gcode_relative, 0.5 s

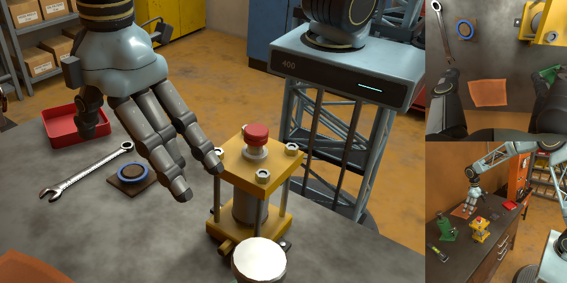R 738 -12 1077, 0 0 -100, 0 100 0, 152, tips 0 -92 176, 30 125 157, 0 89 178, -30 125 157. Base. Camera 1010 342 1398, -65 -49 -58, -61 79 0

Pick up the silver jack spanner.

G91 G1 X-0.1 Y-14.8 Z-8.4 A0.0 B0.0 C0.0 S123.4
M100 (thumb) 0.0 14.7 -0.4
M100 (middle) 0.0 -17.1 -0.6
